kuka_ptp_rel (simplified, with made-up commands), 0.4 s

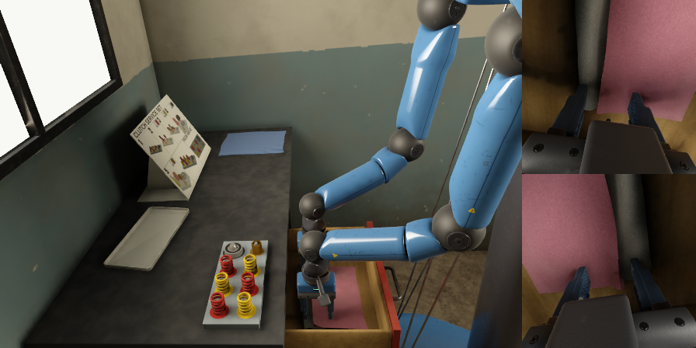R joints -25 5 70 0 -76 -65, 415 -63 693, 0 0 -100, 100 0 0, 56. L joints -17 2 74 0 -76 -73, 415 111 692, 0 0 -100, -100 0 0, 56. Torso joints 725. Base. Camera 420 892 1545, 12 -87 -48, -99 -8 -9

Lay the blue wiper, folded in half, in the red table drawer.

R: PTP_REL {A1 -0.11, A2 -2.23, A3 9.36, A4 0.01, A5 -7.14, A6 0.10}
R: GRIP(56.6)
L: PTP_REL {A1 -0.11, A2 -2.16, A3 9.18, A4 0.01, A5 -7.02, A6 0.11}
